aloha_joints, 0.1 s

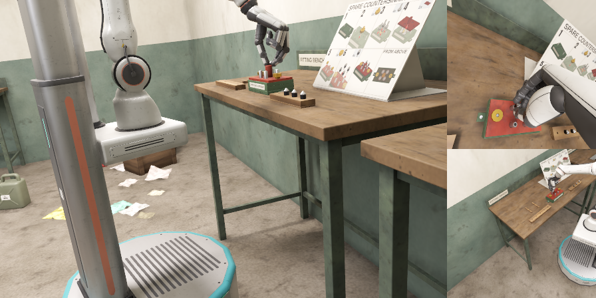R joints 13 -7 118 -35 50 27, 540 -146 964, -7 6 -100, 75 -66 -9, 5, tips 20 49 176, 33 76 178, 9 74 177, -15 61 80, -31 59 72. Torso joints 400. Base. Camera -375 -1227 1058, 50 82 -28, 83 -55 -11
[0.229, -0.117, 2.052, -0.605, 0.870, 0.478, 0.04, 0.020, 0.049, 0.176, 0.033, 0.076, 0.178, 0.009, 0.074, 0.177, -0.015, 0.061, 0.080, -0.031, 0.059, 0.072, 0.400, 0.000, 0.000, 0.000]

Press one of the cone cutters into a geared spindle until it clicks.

[0.229, -0.104, 2.073, -0.609, 0.835, 0.506, 0.00, 0.024, 0.072, 0.169, 0.030, 0.061, 0.172, 0.009, 0.067, 0.174, -0.015, 0.062, 0.079, -0.031, 0.059, 0.073, 0.400, 0.000, 0.000, 0.000]
